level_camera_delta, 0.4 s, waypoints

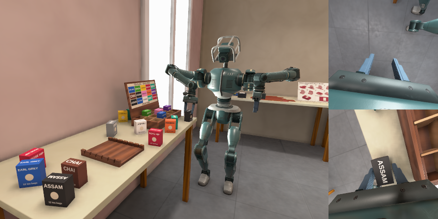R 201 332 1407, -13 97 -22, -86 0 51, 49. L 606 253 1167, -1 100 0, 55 1 83, 51. Base. Camera 405, 0 22 98, 100 -2 0

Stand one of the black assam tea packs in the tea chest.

R500487500500500500493 L500500500
